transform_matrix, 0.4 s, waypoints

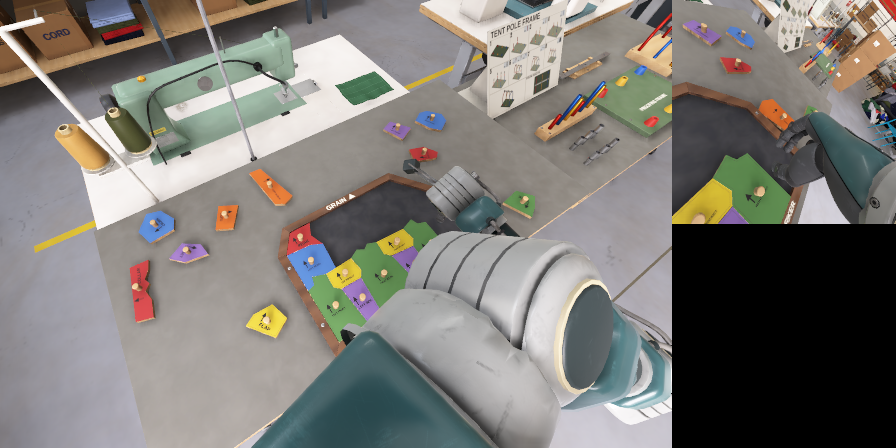R 187 -508 97, 0 0 -100, 0 -100 0, 21, tips 15 29 125, 24 65 125, 6 65 125, -10 40 66, -21 39 59. Base. Head -44 59. Camera 97 -52 697, 37 -35 -86, -70 -72 0
matrix: 1.000 0.002 0.002 0.187 0.002 -1.000 0.004 -0.508 0.002 -0.004 -1.000 0.097; gripper: 0.021; thumb: 0.015 0.029 0.125; index: 0.024 0.065 0.125; middle: 0.006 0.065 0.125; ring: -0.010 0.040 0.066; little: -0.021 0.039 0.059
base: 0.000 0.000 0.000
head: -0.773 1.034

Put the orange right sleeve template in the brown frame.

matrix: 0.882 -0.472 0.005 0.186 -0.472 -0.882 0.002 -0.641 0.004 -0.004 -1.000 0.066; ring: -0.010 0.040 0.065
